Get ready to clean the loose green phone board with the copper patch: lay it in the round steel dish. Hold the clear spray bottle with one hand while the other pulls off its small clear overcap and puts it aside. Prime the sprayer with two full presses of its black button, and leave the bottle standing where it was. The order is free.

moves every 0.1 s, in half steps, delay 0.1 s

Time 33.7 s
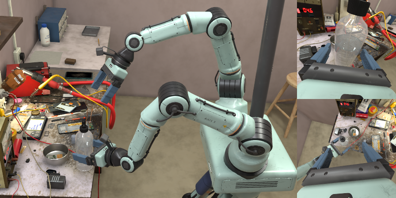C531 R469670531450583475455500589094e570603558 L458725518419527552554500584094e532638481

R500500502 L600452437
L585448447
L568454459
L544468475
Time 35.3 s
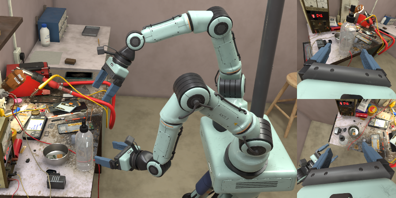C531 R469670532451583475455500589094e570603558 L477715506419526552554500584094e542626472

done
